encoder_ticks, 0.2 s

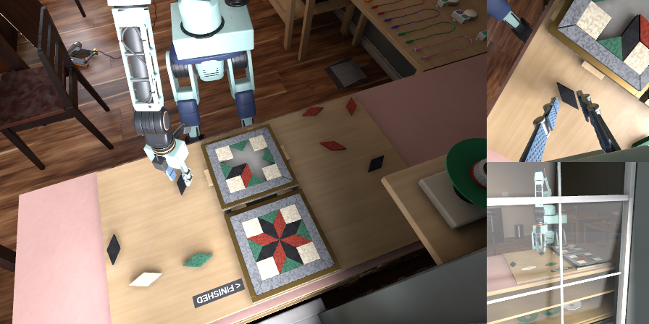R joints 22 47 6 104 -9 30 19, 494 -146 56, 0 0 -100, 50 87 0, 44. Torso joints 386. Base. Camera 960 16 870, -51 5 -86, 16 99 -4
2303,2579,2118,3233,1947,2385,2270,44,386,0,0,2048

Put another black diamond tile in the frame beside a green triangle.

2301,2584,2117,3233,1946,2380,2271,44,386,0,0,2048
